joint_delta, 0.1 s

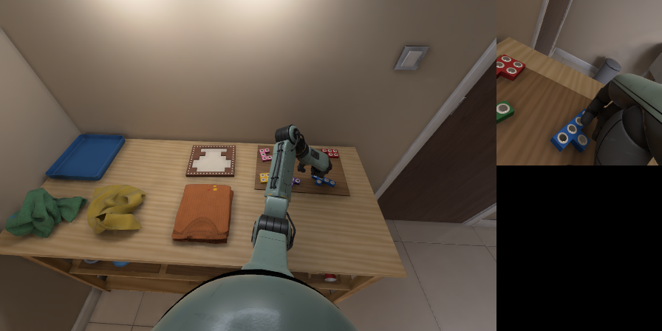R joints 8 37 72 -41 -98 82, 717 -230 62, 13 -8 -99, -13 -99 6, 39, tips 19 16 141, 19 97 142, 8 52 90, -13 48 80. Torso joints 587. Base. Camera 108 6 765, 66 5 -75, 8 -100 0

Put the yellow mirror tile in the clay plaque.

R480433590497608416501t501499500i500499499m500500500r501500500 B500500500
